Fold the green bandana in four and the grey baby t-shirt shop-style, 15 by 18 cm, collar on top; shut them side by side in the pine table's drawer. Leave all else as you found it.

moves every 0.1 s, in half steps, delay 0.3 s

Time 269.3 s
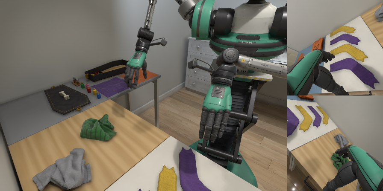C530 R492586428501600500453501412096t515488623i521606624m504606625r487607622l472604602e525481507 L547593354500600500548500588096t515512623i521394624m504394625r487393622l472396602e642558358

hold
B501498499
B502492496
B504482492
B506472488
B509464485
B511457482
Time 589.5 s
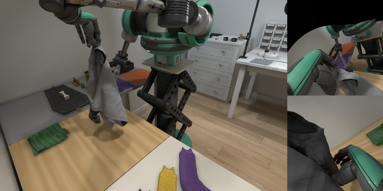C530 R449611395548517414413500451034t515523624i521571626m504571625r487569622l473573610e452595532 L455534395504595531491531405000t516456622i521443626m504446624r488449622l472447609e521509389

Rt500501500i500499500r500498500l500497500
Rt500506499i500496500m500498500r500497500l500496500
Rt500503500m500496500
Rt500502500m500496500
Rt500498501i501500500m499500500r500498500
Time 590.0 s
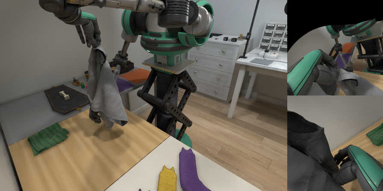C530 R449611395548517414413500451027t515527624i521567625m504569625r487567622l472569610e452595532 L455534395504595531491531405000t516456622i521443626m504446624r488449622l472447609e521509389

Rt500505499i500497500m500499500r500497500l500497500
Rt501512497i500493498m500498499r500497500
Rt501516495i499491497m500496498r500497500
Rt501512496i500493498m500496499l500498500
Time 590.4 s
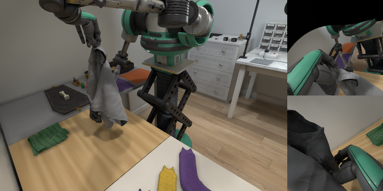C530 R449611395548517414413500451021t515529624i521564625m504566625r487563622l472565610e452595532 L455534395504595531491531405000t516456622i521443626m504446624r488449622l472447609e521509389

Rr500498500
Rm500498500l500498500
Rt500505499i500496499m500498500r500498500l500498500
hold
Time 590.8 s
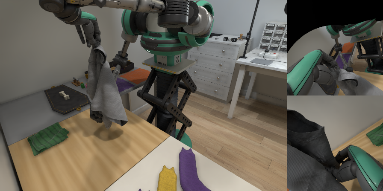C530 R449611395548517414413500451002t516542620i521557623m504562624r487560622l472562610e452595532 L455534395504595531491531405000t516456622i521443626m504446624r488449622l472447609e521509389

Rm500498500r500498500l500498500
Rt500506498i499494499m500498500r500498500
Rl500498500
Rm500498500
Rt501508498i500493498r500498500l501498500
Rt501508497m500498499
Rt501509497m500497499r500498500
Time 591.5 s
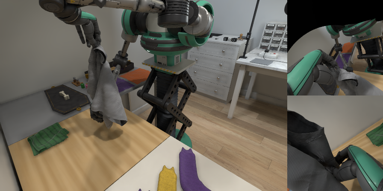C530 R449611395548517414413500451000t516543621i521557625m504559624r487556622l472558610e452595532 L455534395504595531491531405000t516456622i521443626m504446624r488449622l472447609e521509389

Ri499492497l500499500
hold
Rr500499500
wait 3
Re516506501
Re525510500
Re527512498
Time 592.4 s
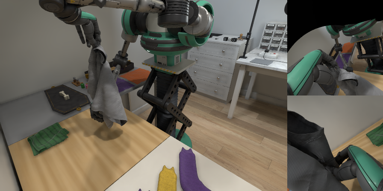C530 R449611395548517414413500451000t516543622i520557625m504558624r487553622l473556610e452595532 L455534395504595531491531405000t516456622i521443626m504446624r488449622l472447609e521509389

Re523510500
Re521508498
Re521508498
hold
